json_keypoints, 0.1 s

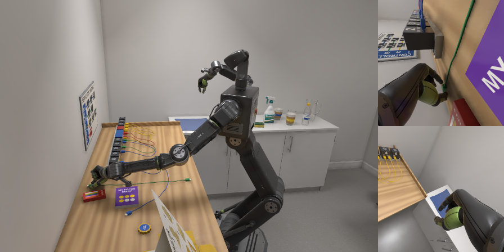R 372 -375 330, 4 4 -100, 86 -51 2, 7, tips 15 31 125, 15 63 125, 7 44 74, -10 40 66, -21 39 59. L 619 565 15, 66 37 -66, -51 86 -3, 13, tips 15 -27 124, 15 -67 125, 7 -43 74, -10 -40 66, -21 -39 60. Base. Camera -242 1488 781, 33 -88 -35, -93 -36 3
{"right": {"points": [366.3, -379.3, 450.1, 360.0, -368.1, 330.0, 383.1, -381.9, 330.5], "thumb": [14.7, 31.2, 124.7], "index": [15.5, 62.6, 125.4], "middle": [6.5, 43.6, 73.8], "ring": [-9.8, 40.2, 66.2], "little": [-20.9, 39.2, 59.2]}, "left": {"points": [539.9, 520.8, 93.6, 610.6, 579.0, 14.3, 627.5, 550.4, 15.4], "thumb": [15.1, -27.0, 124.4], "index": [14.8, -66.9, 125.5], "middle": [6.7, -43.5, 73.7], "ring": [-9.8, -40.2, 65.9], "little": [-21.5, -39.3, 59.6]}, "base": [0.0, 0.0, 0.000]}

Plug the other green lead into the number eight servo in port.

{"right": {"points": [366.2, -379.3, 450.1, 360.1, -368.1, 330.1, 383.1, -381.7, 330.6], "thumb": [14.9, 31.2, 124.7], "index": [15.3, 63.1, 125.3], "middle": [6.4, 43.1, 73.2], "ring": [-9.9, 40.1, 66.2], "little": [-21.4, 39.2, 58.6]}, "left": {"points": [539.9, 521.4, 92.2, 610.5, 579.8, 12.9, 627.5, 551.1, 14.0], "thumb": [15.1, -26.7, 124.4], "index": [14.6, -66.6, 125.4], "middle": [6.6, -43.8, 73.3], "ring": [-9.9, -40.2, 65.8], "little": [-21.1, -39.4, 59.1]}}
